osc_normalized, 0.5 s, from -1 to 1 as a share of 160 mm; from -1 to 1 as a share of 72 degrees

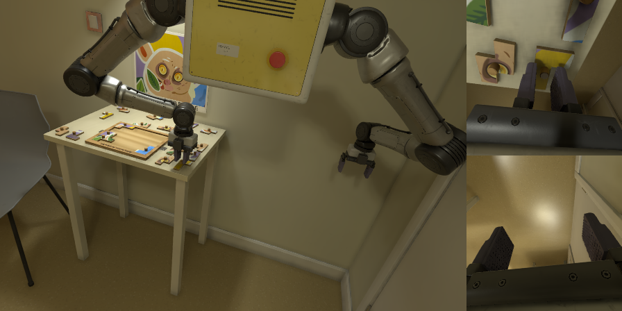R 325 -442 807, 0 0 -100, 0 -100 0, 94. L 144 217 793, 0 0 -100, -8 -100 0, 22. Base. Camera -719 -86 1340, 87 11 -49, 21 -97 14

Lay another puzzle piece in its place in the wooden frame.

[0.000, 0.000, 0.000, 0.000, 0.000, 0.000, -1.00, -0.003, 0.003, -0.063, 0.000, 0.000, 0.000, 0.99, 0.000, 0.000, 0.000]
